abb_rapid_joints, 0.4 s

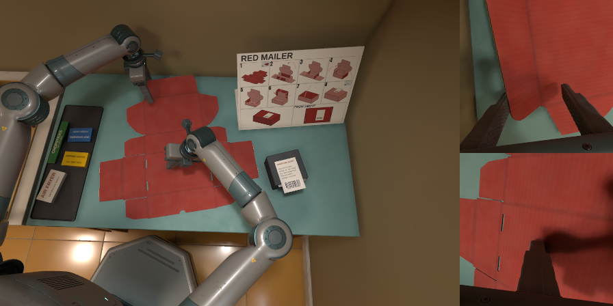R joints 84 26 -84 93 -69 74 -151, 563 14 816, -27 47 -84, 48 -69 -54, 0. L joints 102 19 -113 46 114 -86 -32, 791 231 856, -4 -3 -100, -82 -57 5, 81. Torso joints 542. Base. Camera 395 -320 1759, 31 15 -94, 44 -90 0
T_ROB_R: MoveAbsJ [83.7,26.5,-84.0,93.2,-68.6,74.3,-150.5], vmax, fine, tool0;
T_ROB_R: g_MoveTo 0.0;
T_ROB_L: MoveAbsJ [102.4,18.5,-113.3,45.8,114.2,-86.1,-31.6], vmax, fine, tool0;
T_ROB_L: g_MoveTo 81.1;
Set_torso [541.9];
Set_base [0.0,0.0,0.0];

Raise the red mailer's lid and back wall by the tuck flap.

T_ROB_R: MoveAbsJ [83.0,26.2,-84.8,93.3,-70.2,73.4,-150.3], vmax, fine, tool0;
T_ROB_L: MoveAbsJ [104.2,21.9,-113.0,58.4,113.5,-83.6,-23.2], vmax, fine, tool0;
T_ROB_L: g_MoveTo 80.0;
Set_torso [540.5];
